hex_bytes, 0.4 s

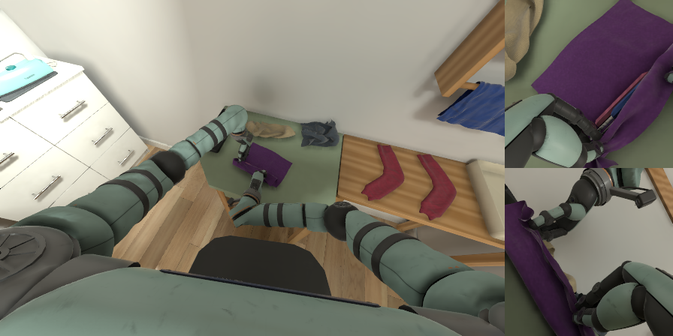R 38 606 333, 39 72 58, 19 -67 71, 0, tips 13 34 105, 18 41 105, 4 39 106. L -55 600 410, -28 77 -58, -47 -63 -61, 0, tips 13 -35 103, 18 -46 104, 3 -46 103. Base. Camera 1401, -1 85 52, 100 1 0

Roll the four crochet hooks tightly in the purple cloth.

7E384A7C3A928AE7B8FEC800800800800800800800800800800800800800800800FFF800800800800800800800800800800800800
